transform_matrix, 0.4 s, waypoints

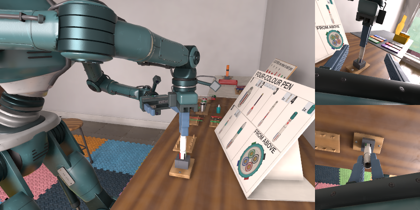R 464 87 126, 1 0 -100, 39 -92 0, 15. L 380 183 149, 61 -80 -2, -80 -61 0, 79. Base. Camera 569 -506 377, -29 92 -28, 96 30 -1
right matrix: 0.920 0.391 0.010 0.464 0.391 -0.920 0.004 0.087 0.011 0.000 -1.000 0.126; gripper: 0.015
left matrix: 0.011 -0.795 0.606 0.380 -0.014 -0.606 -0.795 0.183 1.000 0.001 -0.018 0.149; gripper: 0.079
base: 0.000 0.000 0.000

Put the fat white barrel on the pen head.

right matrix: 0.877 -0.480 0.012 0.464 -0.480 -0.877 0.004 0.087 0.008 -0.009 -1.000 0.124; gripper: 0.010
